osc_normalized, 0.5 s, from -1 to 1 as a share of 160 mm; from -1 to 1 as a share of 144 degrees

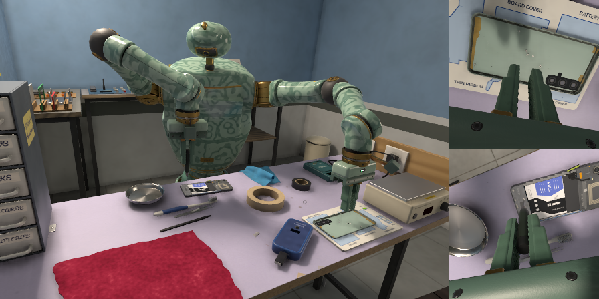R 508 -71 103, 1 -1 -100, -25 97 -1, 11. L 687 360 53, 8 2 -100, 40 -92 1, 12. Base. Camera 1282 -34 419, -94 9 -34, 8 100 5

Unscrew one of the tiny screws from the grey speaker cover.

[0.002, 0.001, 0.001, 0.001, -0.005, -0.440, 1.00, 0.000, 0.000, 0.000, 0.000, 0.000, 0.000, 0.78, 0.000, 0.000, 0.000]
